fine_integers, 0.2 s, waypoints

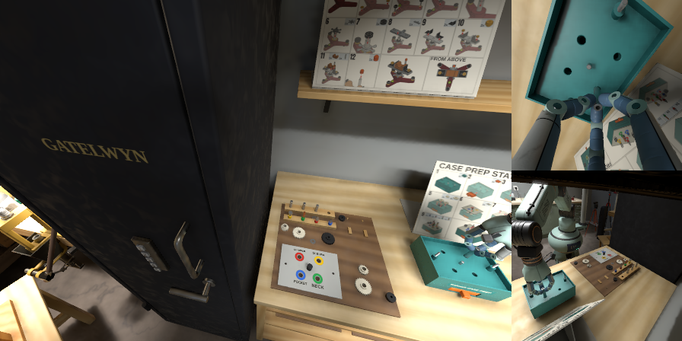R 492 -415 970, 2 1 -100, 100 -5 2, 6, tips 0 -10 146, 10 6 146, -9 5 146. Base. Camera 53 227 1567, 74 15 -65, 20 -98 0
49205,-41522,97031,22730,21644,359,565,0,-981,14597,1030,570,14605,-947,539,14590,0,0,0

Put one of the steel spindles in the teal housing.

49229,-41539,96638,22730,21637,360,0,0,181,13946,-502,-381,13604,615,-196,13608,6,3,-1
